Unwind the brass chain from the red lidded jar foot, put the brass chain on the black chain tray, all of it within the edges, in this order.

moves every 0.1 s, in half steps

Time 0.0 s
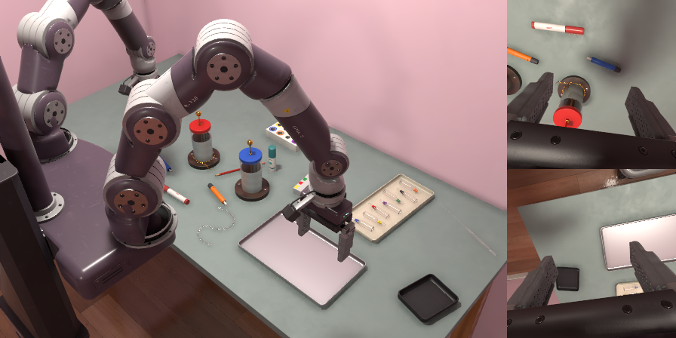C540 R535709443500600500429499571094e492596440 L424723588500600500429500570094e406607556

R498498498 L498498498
B505503500
B516509500
B529517500
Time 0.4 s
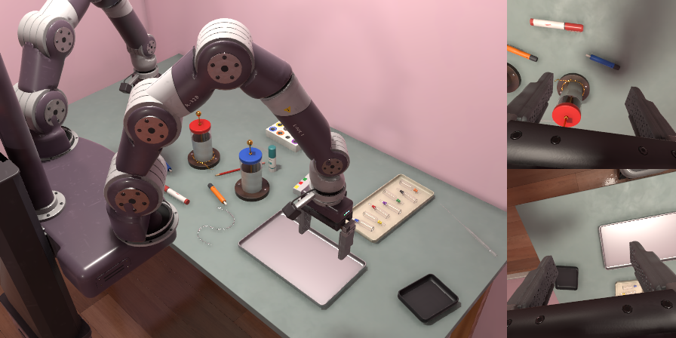C540 R536708445500600501429499571094e492597443 L425722591500600501429500570094e407607559

B537521500
B537521500
B528516500
B514508500
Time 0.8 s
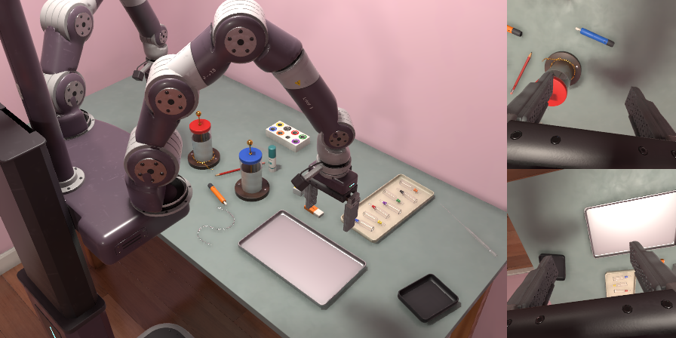C540 R541709465499600499429500571094e497597459 L430725610500600499429501570094e411607574

hold
hold
hold
hold
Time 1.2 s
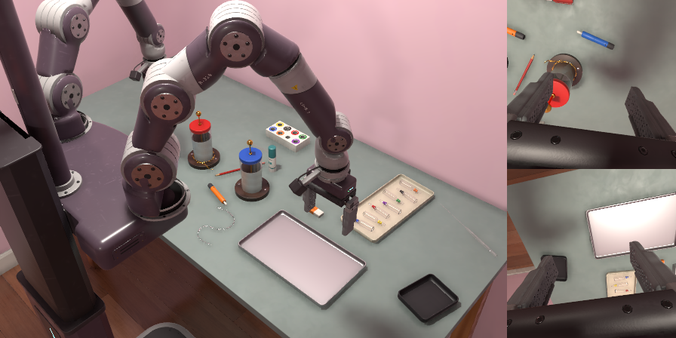C540 R540708461500600501429499571094e496596460 L429723606500600500429500570094e411607575

hold
hold
hold
hold
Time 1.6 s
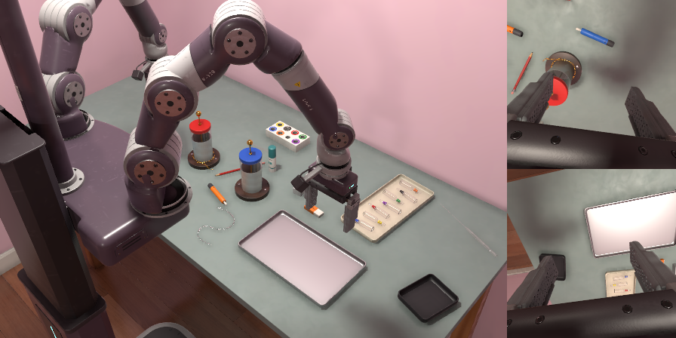C540 R540709463500600500429500571094e497596460 L429723608500600500429500570094e411607575

hold
hold
R491476514506488499460 L478490513
R481452528511474496460 L456480523
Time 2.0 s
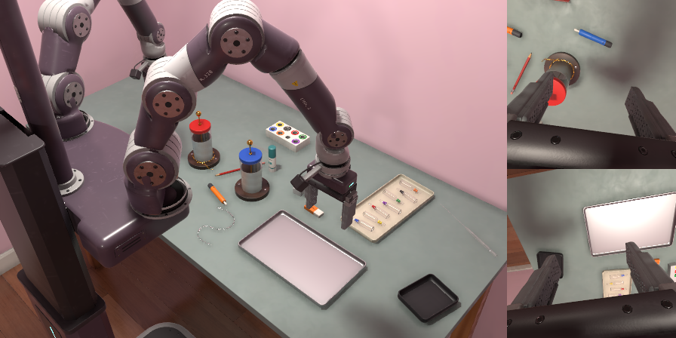C540 R540706464500600503425498567070e495596460 L427722609500600500429500570094e410607575

R461452549515466493460 L442474528
R444468566515468495469 L442474526
R437486582513470495500 L442476528
R436500590514472497500 L447476529
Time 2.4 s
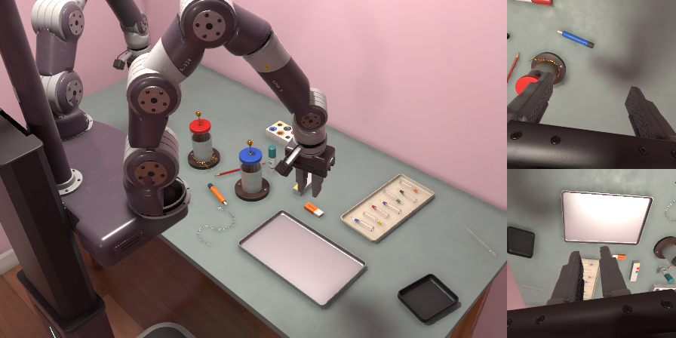C540 R529700478503599512412497548024e485590463 L415717615501600500429501570094e402604576

R437510592514474497500 L446476527
R436516590512476498500 L446474527
R436522588512478498500 L446474525
R436524586512480498500 L449476522
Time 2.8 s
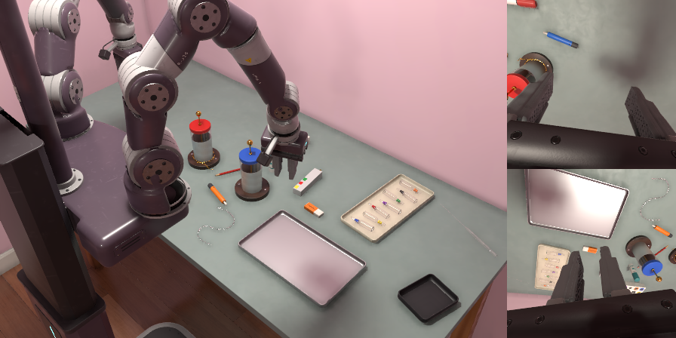C540 R516704497503598520406496533024e480589469 L404712621501600500429501570094e395602576

R436528588512482498500 L466486515
R438530588512482500500 L487494505
R440532587512482500500
R440534587510482498500
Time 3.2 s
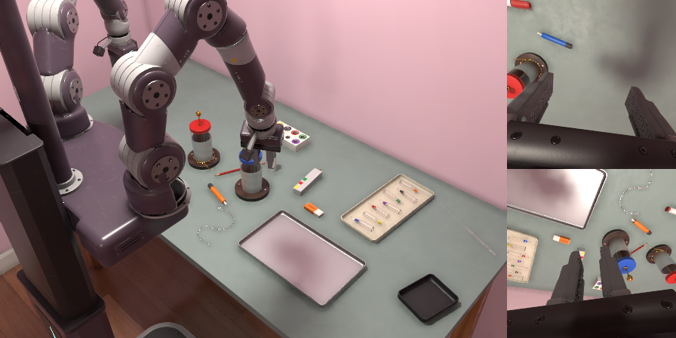C540 R504712515501597526402496521024e478593478 L401711622500600500429500570094e393602577

R441536583510482498500
R441538583512484498500
R443538583512484498500
R443540585510484498500
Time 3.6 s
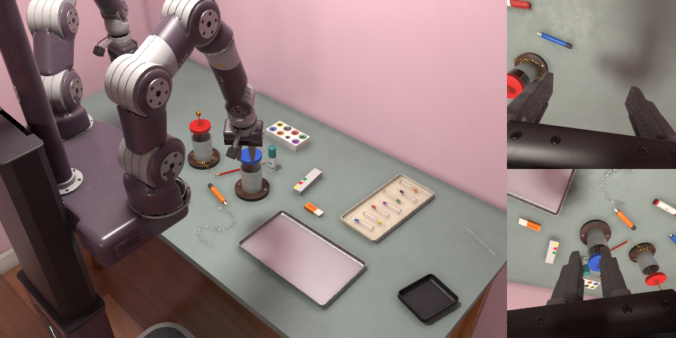C540 R492720533500595531400497509024e474602488 L401711622500600500429500570094e393602577

R443544583510482500500
R445546582510482500500
R447546580510484498500
R449550580510484498500
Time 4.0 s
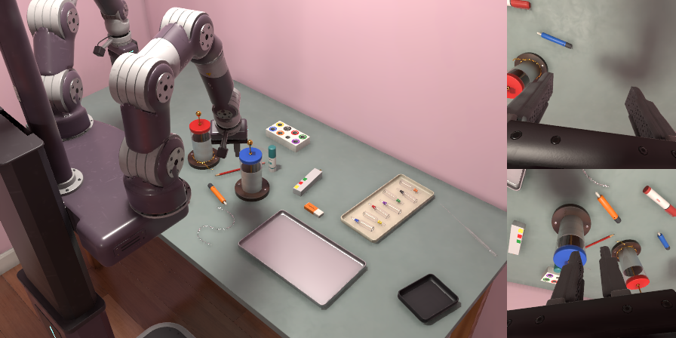C540 R481731550497594535400498497024e470614498 L402711622500600500429500570094e393602577

R448552578512482498500
R450554577512482498500
R454556574512482498500
R456560574510482498500
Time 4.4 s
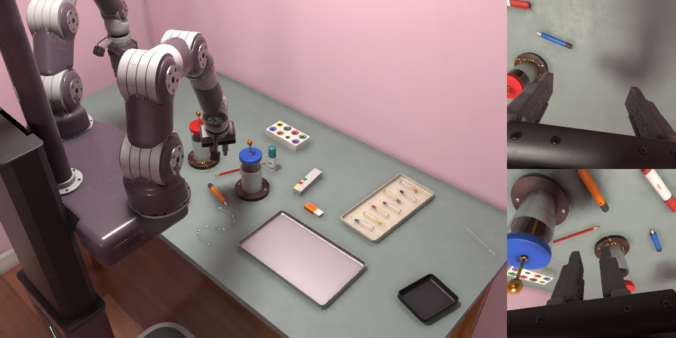C540 R471743566494591540401501484024e465629506 L401711622500600500429500570094e393602577

R457564572510482498500
R460566573512482498500
R465572568512480498500
R468572564511480496500e491596535 Le501502504
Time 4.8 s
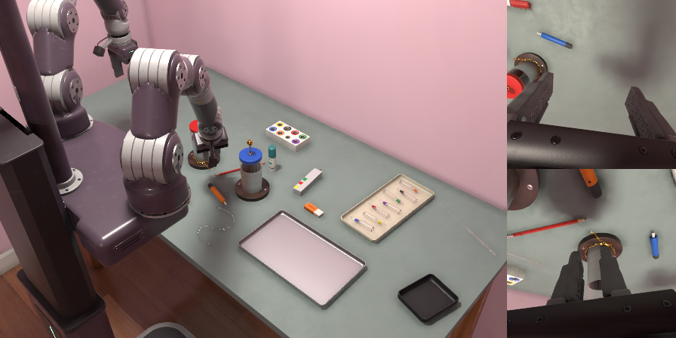C540 R463758581490589544404503471024e462647515 L401711622500600500429500570094e393602577

R478566551511482496500e493588526 Le501500504
R483556540512484498500e497578515 Le499500504
R492532520e499548506
Re500518502
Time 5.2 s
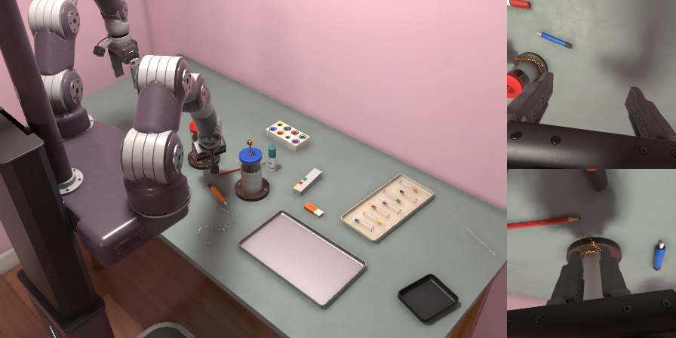C540 R460768588487587548407506463024e461662520 L401711623500600500429500570094e393602577

hold
R502498498
hold
hold
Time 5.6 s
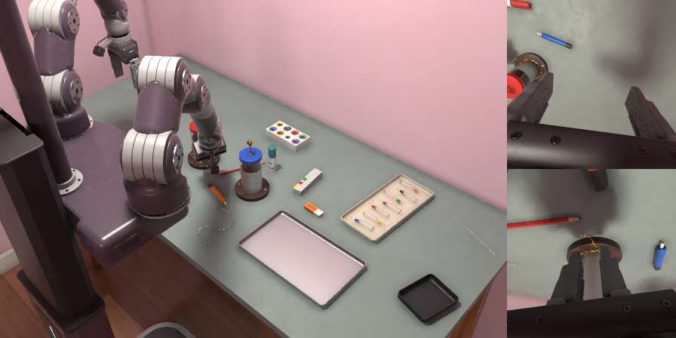C540 R460768588487587548407507463024e461662520 L401711622500600500429500570094e393602577

hold
R502496498 L501496496
hold
hold
hold
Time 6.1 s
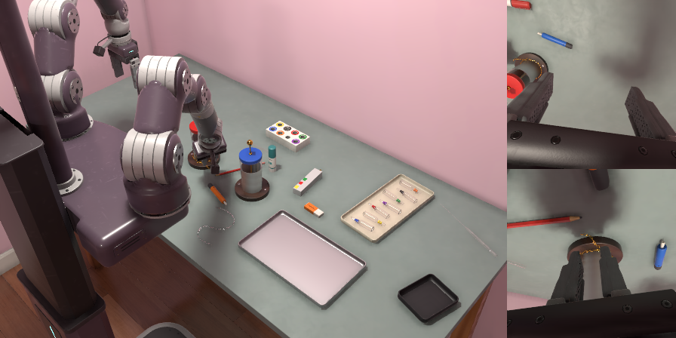C540 R460768589487587548407507463024e462662520 L402711622500600500429500570094e393601577

R493520505
R488540513500502500500
R489544515
R491536516
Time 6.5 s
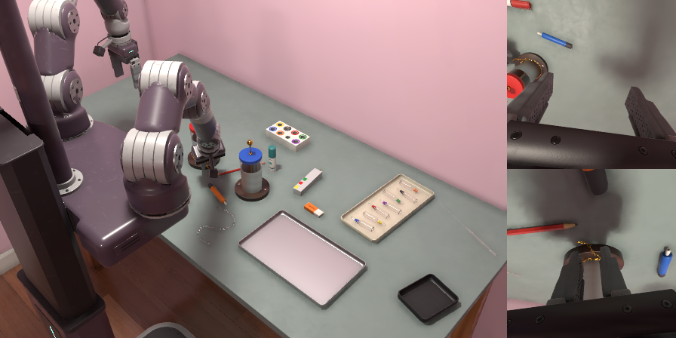C540 R458775591487587548407506464024e461668522 L402711622500600500429500570094e393601577

R494528511
R495520507
R498510502
R500502500
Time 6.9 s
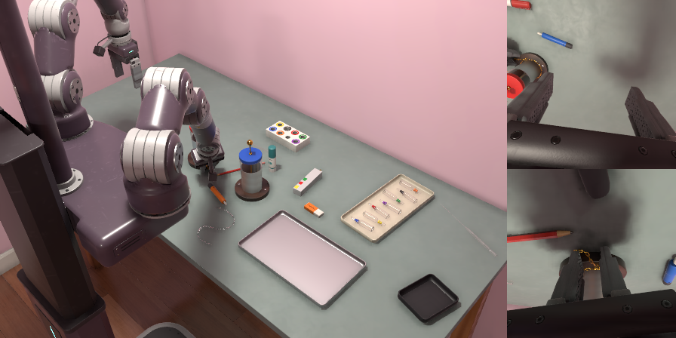C540 R458779593487587548407507464024e460673524 L402711622500600500429500570094e393601577

R500502500500502500500
R500502500500502500476
hold
R500502500
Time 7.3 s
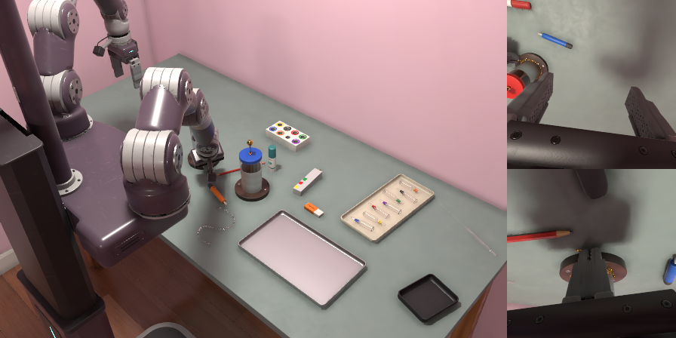C540 R458779593488586549407507465001e460673523 L401711622500600500429500570094e393602577

hold
hold
hold
hold
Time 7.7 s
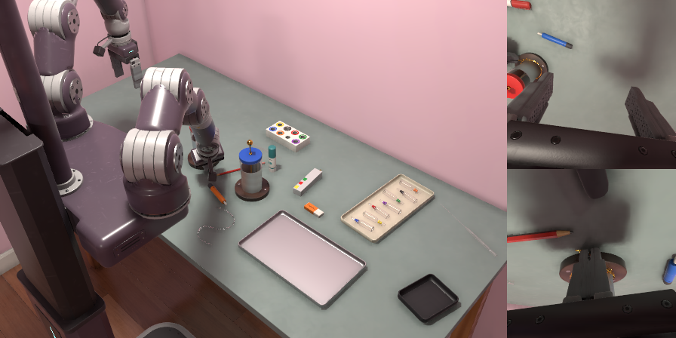C540 R458779593488587548407507464001e460673524 L402711622500600500429500570094e393602577

R495478487
R487452474 L500498498
R467430466
R447420468
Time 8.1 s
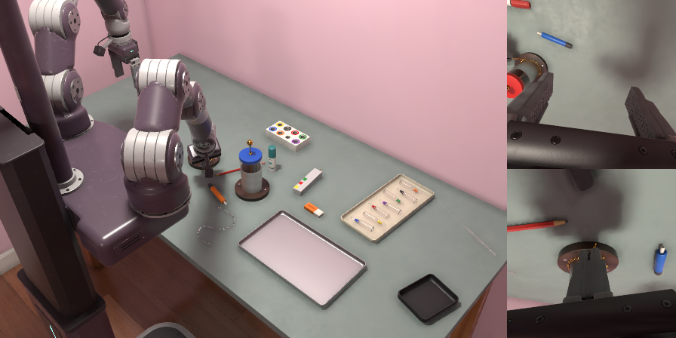C540 R455771590488586549407507465001e458665519 L402711623500600500429500570094e393601577

R432422485
R424428509
R427434535498500500500
R439438551496502499500
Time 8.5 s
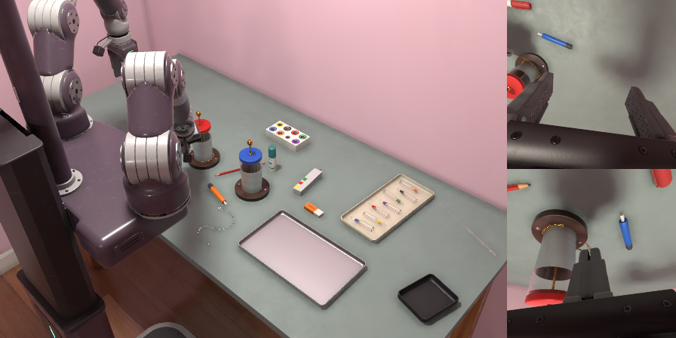C540 R440756591489587549407507465001e449650521 L401711622500600500429500570094e393601577

R458452547
R476468535498502500500
R488474531
R489474529502502500500
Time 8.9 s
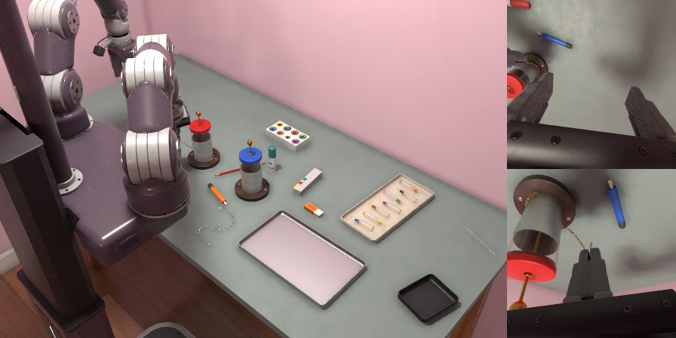C540 R434749600490588547406507466001e445642531 L401711622500600500429500570094e393601576

R490474531
R491476528
R499480527500502500500
R505478527
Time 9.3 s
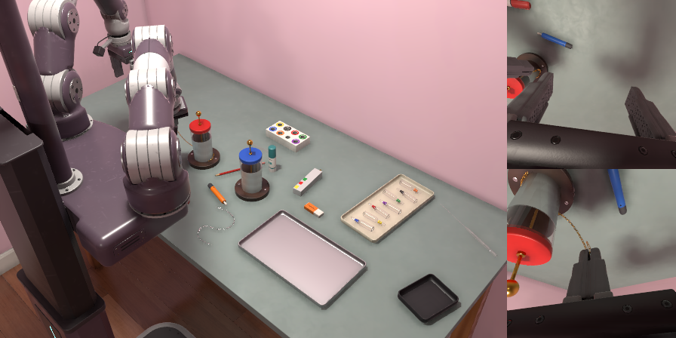C540 R433745606490588547406507467001e444639536 L401711622500600500429500570094e393601577

R508478529500502498500e503508504 Le499508496
R506480529e502516498
R507480523e499512494 Le498512488
R512470528500502498500
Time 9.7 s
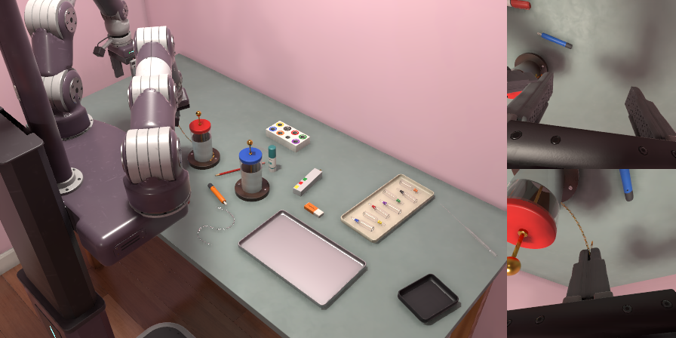C540 R434741612491588547406508468001e444640536 L401711622500600500429500570094e393602576

R531464543498504498500
R554454555498504498500
R573442551500504498500
R582438535500504498500
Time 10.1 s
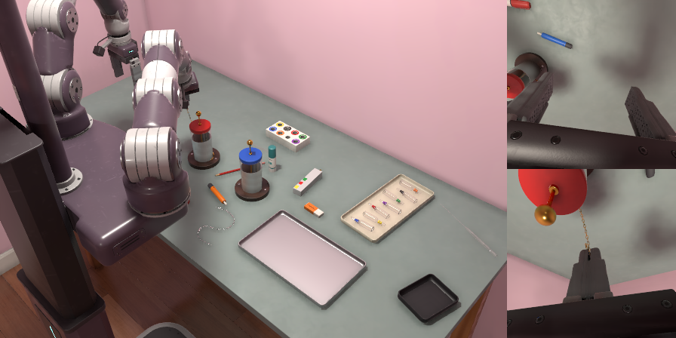C540 R443732622493589546405508470001e450643537 L401711622500600500429500570094e393601576

R586438513500504498500
R587436497500504498500
R583440477
R574442463498502498500
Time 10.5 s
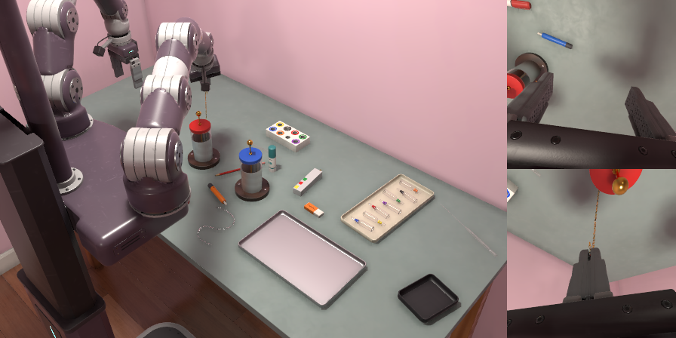C540 R461720623495589546404509472001e459636535 L401711622500600500429500570094e393601576

R558448452498502498500
R542452447
R527462450498502500500
R516468456
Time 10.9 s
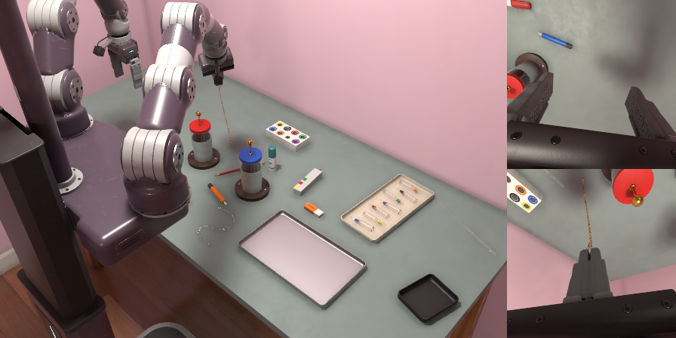C540 R471710614496589545404509473001e464622529 L401711622500600500429500570094e393601576

R509476464498502498500
R502484471
R500492482
hold
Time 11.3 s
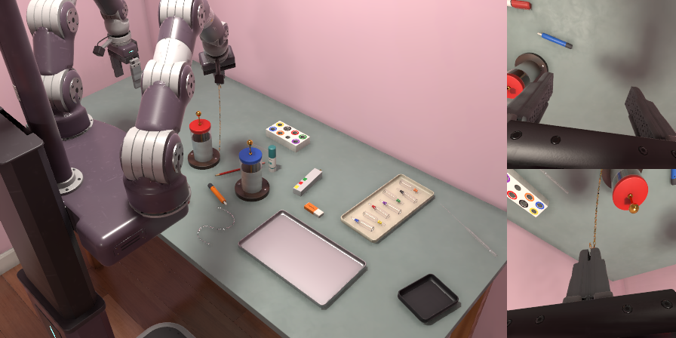C540 R472707608497590544404509474001e464616525 L401711622500600500429500570094e393602576

hold
R500498498
hold
R498496492500502500500
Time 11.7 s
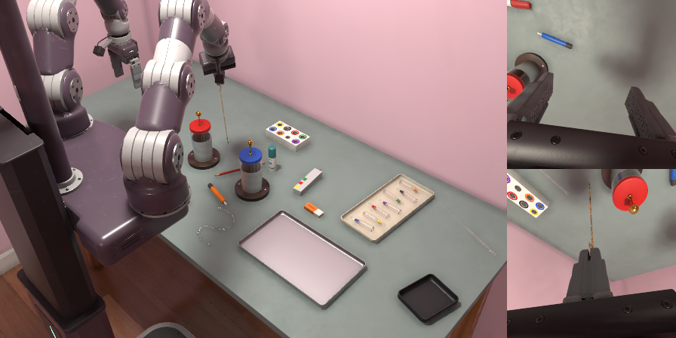C540 R472707608497590544404509474001e464616525 L401711622500600500429500570094e393601576

R498496482498508498500
R498498468495510495500
R497500454493512495500
R497498442493512495500
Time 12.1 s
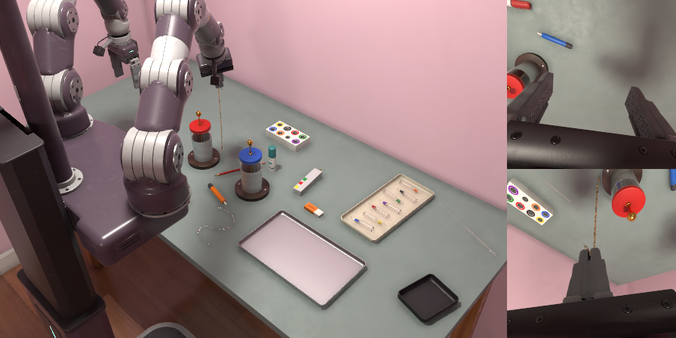C540 R472707603501591542403511480001e462613523 L401711622500600500429500570094e393601576

R500498427493512495500
R501498414493512495500
R505498401493512495500
R509500392493512495500
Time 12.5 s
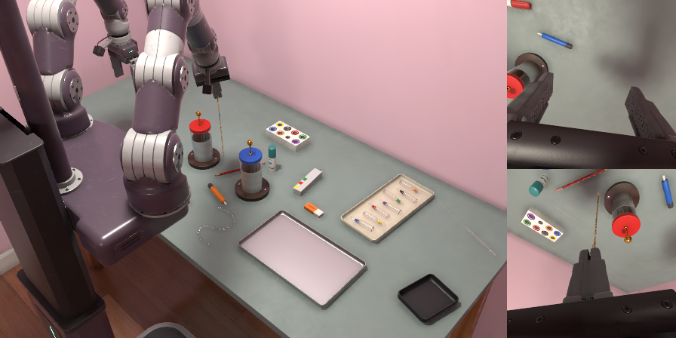C540 R472707586508592537402513488001e460604516 L401711622500600500429500570094e393602576

R517500389493512495500
R523500389491514496500
R530498392491514496500
R536498395493512495500
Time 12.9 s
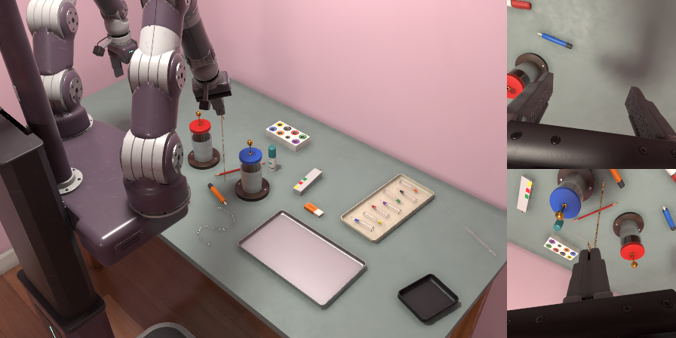C540 R476706564514594532401516496001e461595506 L401711622500600500429500570094e393602576

R541500396493512493500
R547502399491512494500
R553500400491514494500
R558500403493514495500
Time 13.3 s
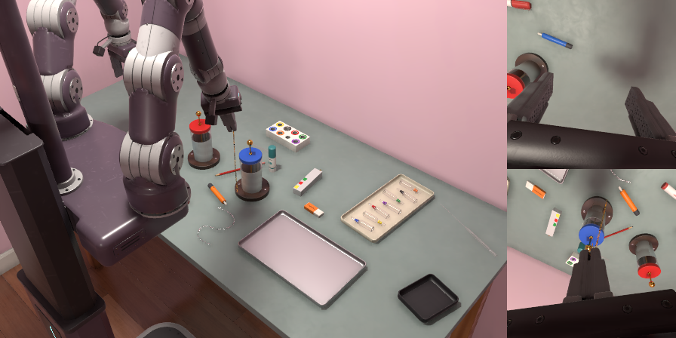C540 R486706544519595526402519503001e464591496 L401711622500600500429500570094e393602577

R561500406493512495500
R567502407493512493500
R572500410491514494500
R575500414491514494500
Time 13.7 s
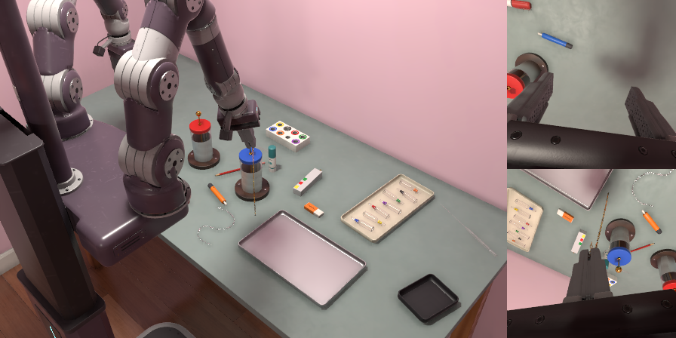C540 R499707526524595520403522511001e469590487 L401711622500600500429500570094e393602577

R577500417491512494500
R582498419493512493500
R582496422493514493500
R585496424493514493500
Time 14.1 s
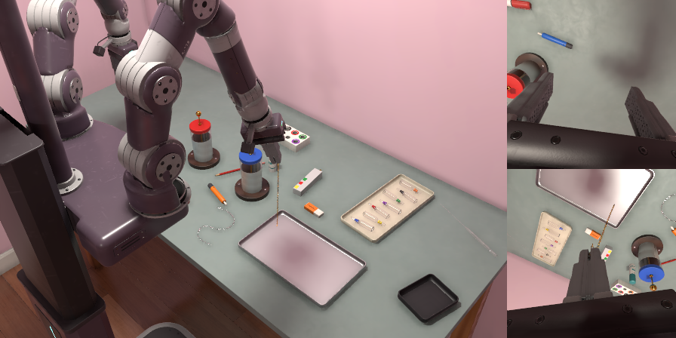C540 R515707510528595513405526518001e476590481 L402711622500600500429500570094e393602577

R587498426493514493500
R592498429491514494500
R593496433491512494500
R593496433493512493500
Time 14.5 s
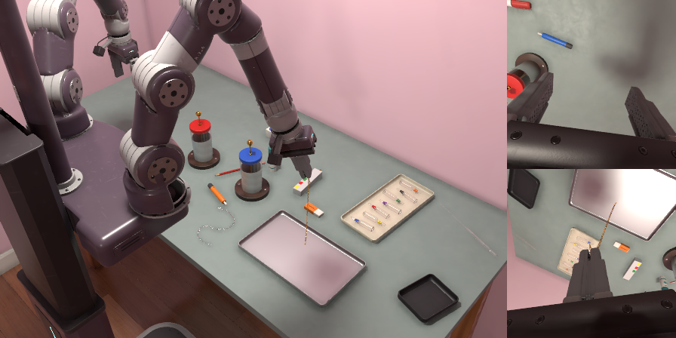C540 R533707496532595506408530525001e486591477 L402711622500600500429500570094e393602577

R593494435493514493500
R593494437493514493500
R594494439491512494500
R598494440493512493500
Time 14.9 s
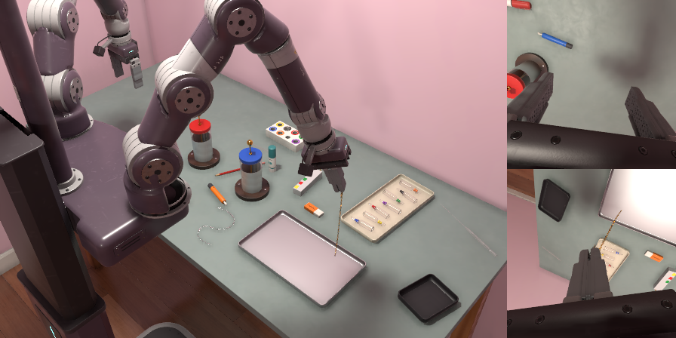C540 R551707484535594498411534531001e496594473 L402711622500600500429500570094e393602577

R599494442493514493500
R599494444493514493500
R599494446493512493500
R599494446493512493500
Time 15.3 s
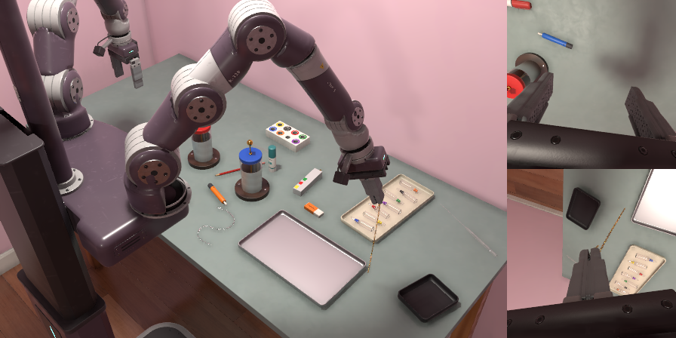C540 R571707473538592491416538538001e505601469 L402711622500600500429500570094e393602577

R599494446493512493500
R596494448493512493500
R585496455493512493500
R574496461492512491500
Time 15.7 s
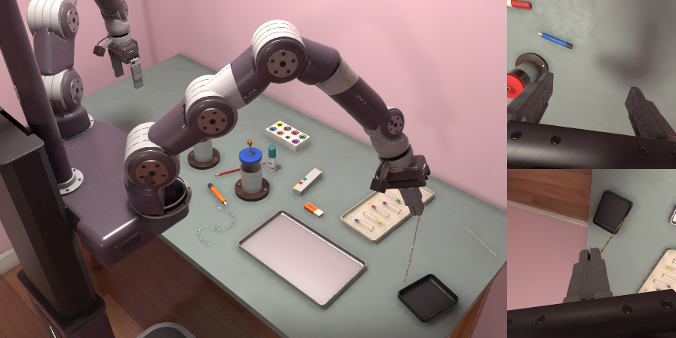C540 R591707463539590483420543542001e514610466 L402711622500600500429500570094e393602577

R561496468492514491500
R548500474493514493500
R535512481493512493500
R524528487495510493500
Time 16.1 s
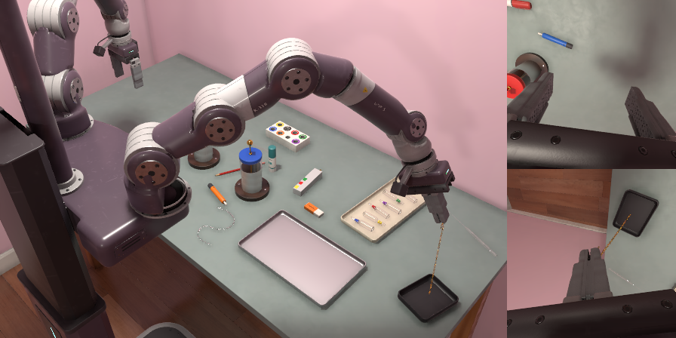C540 R601708458541588475426548547001e520618465 L402711622500600500429500570094e393602576

R513548493
R504564497
R498578498
R500584500
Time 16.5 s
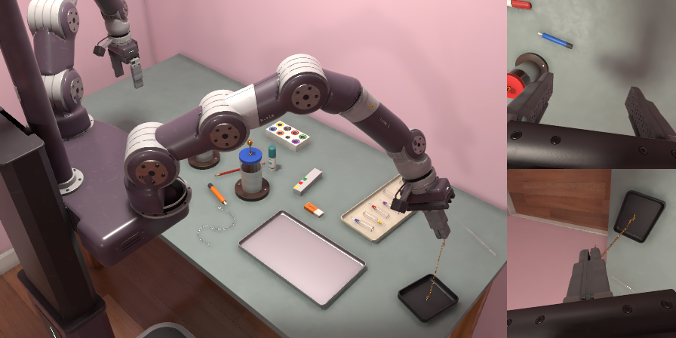C540 R603721457542587473428550549001e524627466 L402711622500600500429500570094e393602576

R500586500
R498588498
R498588498
R498590498
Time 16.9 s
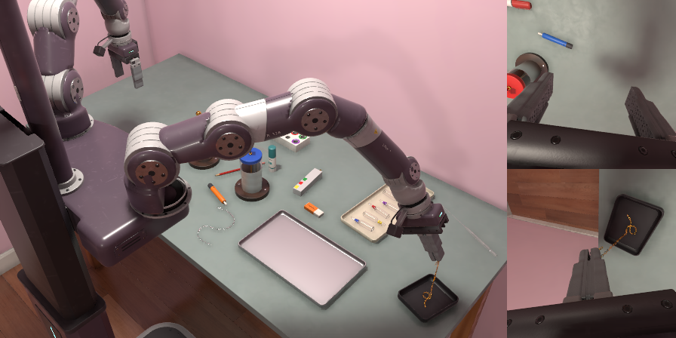C540 R603739457541587473428549549001e529641467 L402711622500600500429500570094e393602576

R500586500
R500586500
R498588500
R498586498
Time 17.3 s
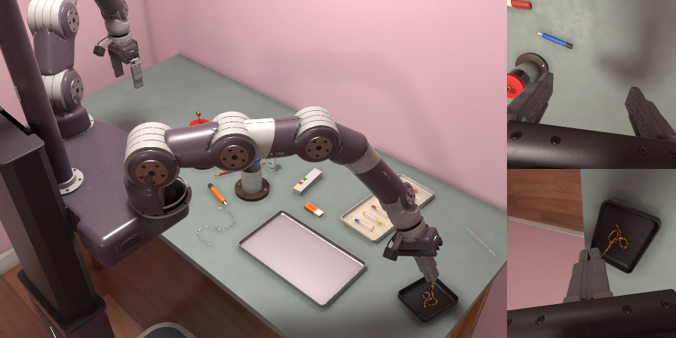C540 R603758457541587473428549549001e531657467 L402711622500600500429500570094e393602576

R498580498
R500568498
R498558498
R498540500
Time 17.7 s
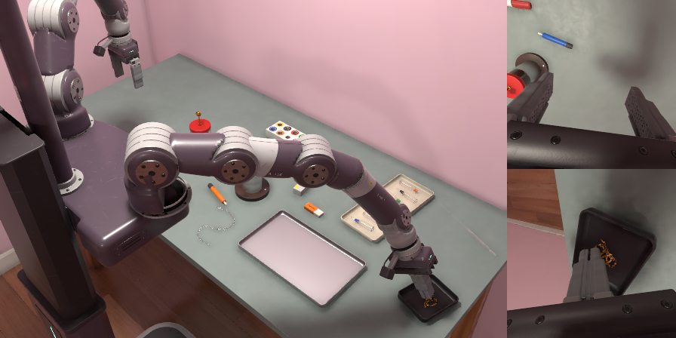C540 R603773457541587473428549549001e530673467 L402710622500600500429500570094e393602576

R498518500
hold
hold
hold
hold
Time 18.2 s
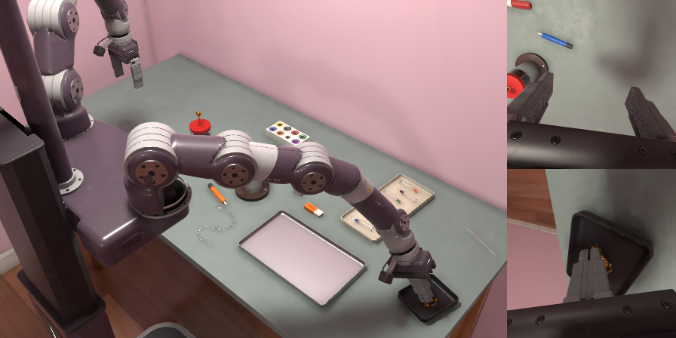C540 R603775457542587473428550548001e529677467 L402711622500600500429500570094e393602576

hold
hold
R496496499
hold
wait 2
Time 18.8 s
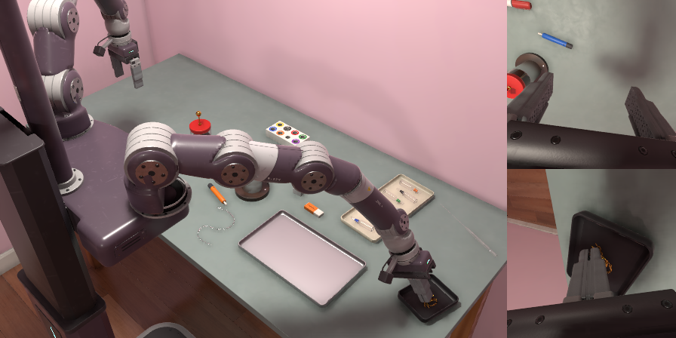C540 R603775457542587473428550548001e529676467 L402711622500600500429500570094e393602576

R498498500500500500519
hold
hold
hold
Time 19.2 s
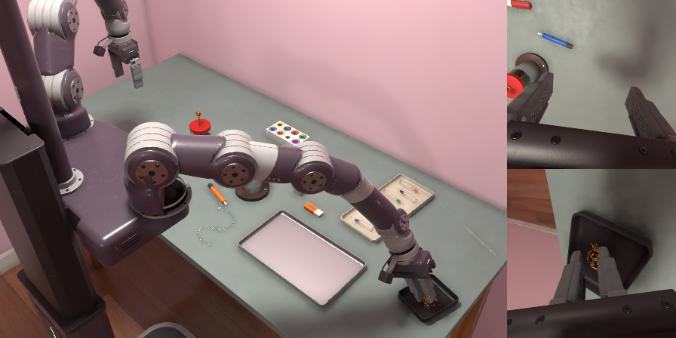C540 R603775457542587473428550548020e529676467 L402711622500600500429500570094e393602576

R498480498
R496442499
R492408502500500500540
R487394507500500500540
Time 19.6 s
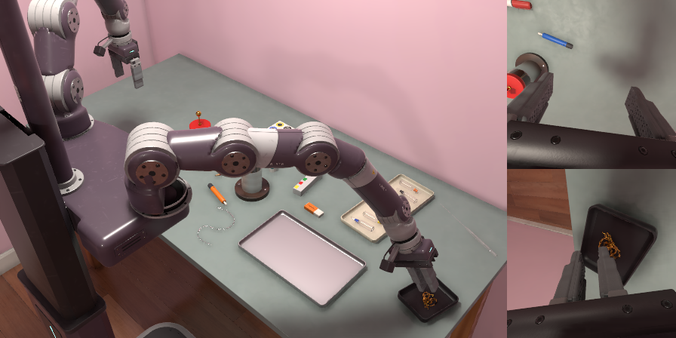C540 R602763457542587473428550548035e531664467 L402711622500600500429500570094e393602576

R481394508498500500540
R479396508498500502540
R481416508500500502534
R489456504
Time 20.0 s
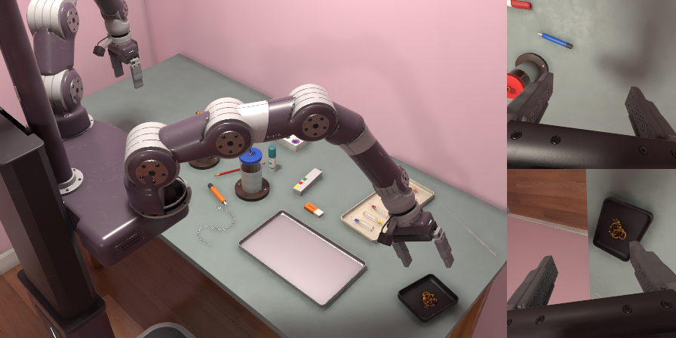C540 R599744459543586473428550548094e529643468 L402711622500600500429500570094e393602576

hold
hold
hold
hold
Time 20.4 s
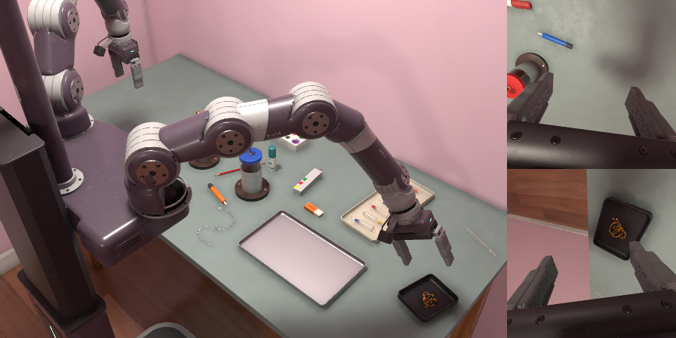C540 R599744459542587473428550548094e529642468 L402711622500600500429500570094e393602576

hold
hold
hold
hold
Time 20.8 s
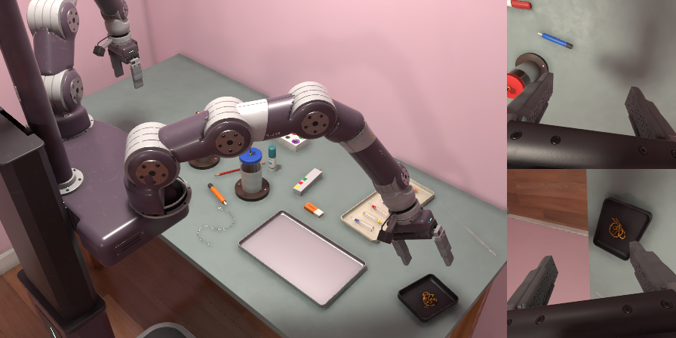C540 R599744459542587473428550548094e529642468 L402711622500600500429500570094e393602576

hold
hold
hold
hold
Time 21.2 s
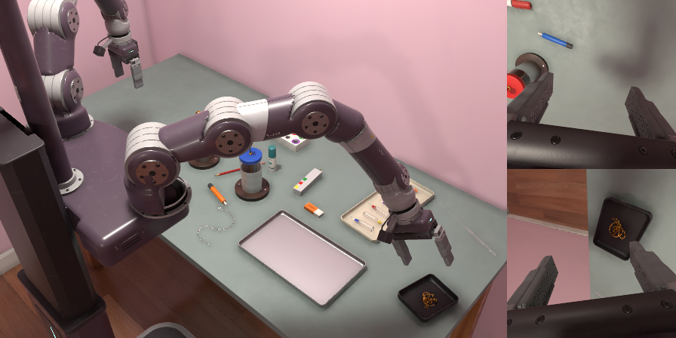C540 R599744459542587473428550548094e529642468 L402711622500600500429500570094e393602576

done
